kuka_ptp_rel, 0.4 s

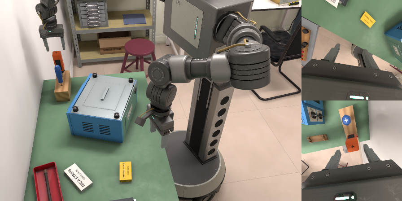R joints 106 36 -125 65 -72 22 48, 618 -431 254, 0 0 -100, 94 -33 0, 70. L joints 118 47 -125 116 -69 10 -28, 469 351 271, 0 0 -100, -5 -100 0, 70. Torso joints 835. Base. Camera 838 907 1040, -38 -64 -67, -87 50 2

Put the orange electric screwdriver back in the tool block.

END
